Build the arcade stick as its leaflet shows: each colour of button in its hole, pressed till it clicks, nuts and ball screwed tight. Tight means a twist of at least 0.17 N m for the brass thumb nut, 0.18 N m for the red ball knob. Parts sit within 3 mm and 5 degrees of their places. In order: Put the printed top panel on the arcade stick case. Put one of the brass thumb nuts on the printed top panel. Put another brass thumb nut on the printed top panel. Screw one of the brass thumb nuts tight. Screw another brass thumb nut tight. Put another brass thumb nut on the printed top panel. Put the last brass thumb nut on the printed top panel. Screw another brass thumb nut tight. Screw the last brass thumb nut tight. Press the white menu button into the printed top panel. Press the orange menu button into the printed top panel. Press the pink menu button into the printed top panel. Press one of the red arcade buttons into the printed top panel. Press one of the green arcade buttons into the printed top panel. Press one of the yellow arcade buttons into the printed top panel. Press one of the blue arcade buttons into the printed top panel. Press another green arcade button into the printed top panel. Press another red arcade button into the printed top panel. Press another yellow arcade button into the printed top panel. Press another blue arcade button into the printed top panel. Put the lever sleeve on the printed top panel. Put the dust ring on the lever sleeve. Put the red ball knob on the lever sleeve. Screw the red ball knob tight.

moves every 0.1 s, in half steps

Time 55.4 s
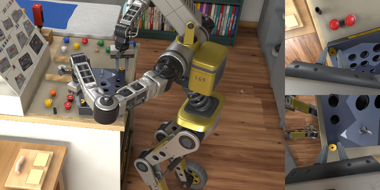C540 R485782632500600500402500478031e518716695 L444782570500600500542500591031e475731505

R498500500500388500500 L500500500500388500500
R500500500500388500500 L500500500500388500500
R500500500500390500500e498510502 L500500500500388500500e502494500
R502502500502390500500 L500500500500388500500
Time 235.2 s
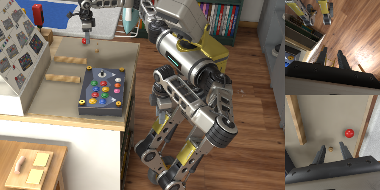C540 R435782697501600499478501598045e505733716 L526764529500600500523500403034e571724475

R468516583502452502500
R477520556502468502500
R487520529502482502500
R493514509502490500500
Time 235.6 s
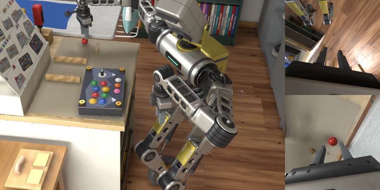C540 R431786710500600499455500589045e503732715 L526764529500600500523500403034e571724475

hold
R498500498500500500500
hold
hold
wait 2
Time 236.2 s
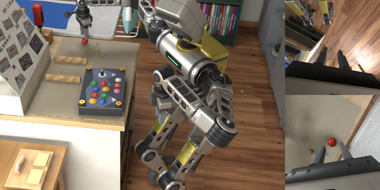C540 R430787711500600500453500588045e502732715 L526764529500600500523500403034e571724475

R500512500
R500524498e500510502
R500530498e500508500
R498530498
